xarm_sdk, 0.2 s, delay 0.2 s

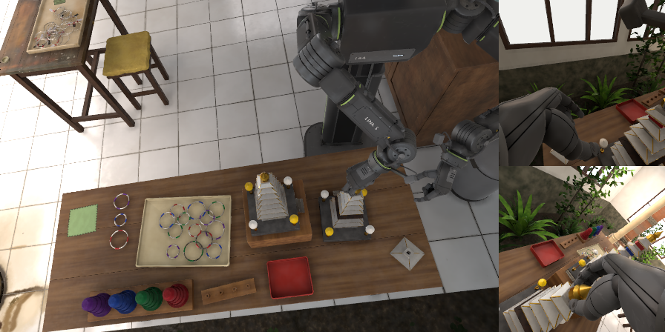R 553 -103 1127, 0 0 -100, 40 -92 0, 18, tips 12 25 104, 20 55 105, 5 56 105, -8 34 50, -18 33 45. L 555 62 1115, 3 -64 -77, -100 -6 0, 29, tips 12 -11 105, 12 -67 106, 6 -37 62, -8 -34 55, -18 -33 50. Base. Camera 896 -281 2073, -41 -14 -90, -3 99 -14
right.set_servo_cartesian([553.2, -103.0, 1126.8, 179.9, 0.1, 23.6])
right.set_gripper_position(191)
right.move_thumb(12.4, 24.5, 103.9)
right.move_index(20.3, 54.6, 105.0)
right.move_middle(5.2, 55.8, 104.6)
right.move_ring(-8.1, 33.6, 50.4)
right.move_little(-17.6, 33.2, 45.1)
left.set_servo_cartesian([554.5, 61.7, 1115.3, 179.9, -40.1, -86.8])
left.set_gripper_position(305)
left.move_thumb(12.4, -10.6, 104.7)
left.move_index(12.2, -67.2, 105.7)
left.move_middle(5.7, -36.9, 62.2)
left.move_ring(-8.0, -34.1, 55.0)
left.move_little(-18.2, -32.7, 50.0)
base.move(0.0, 0.0, 0.0)

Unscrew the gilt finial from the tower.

right.set_servo_cartesian([552.2, -103.0, 1127.4, 180.3, 0.1, 76.9])
right.set_gripper_position(35)
right.move_thumb(13.4, 34.9, 101.1)
right.move_index(19.4, 49.8, 103.8)
right.move_middle(5.1, 50.1, 102.7)
right.move_ring(-8.1, 33.6, 48.4)
right.move_little(-17.6, 34.2, 43.1)
left.set_servo_cartesian([553.8, 61.6, 1115.7, 179.8, -40.1, -86.7])
left.set_gripper_position(303)
left.move_thumb(12.4, -10.7, 104.7)
left.move_middle(5.7, -36.9, 61.4)
left.move_ring(-8.0, -34.4, 55.4)
left.move_little(-18.1, -32.6, 49.4)
base.move(-0.1, 0.0, 0.0)
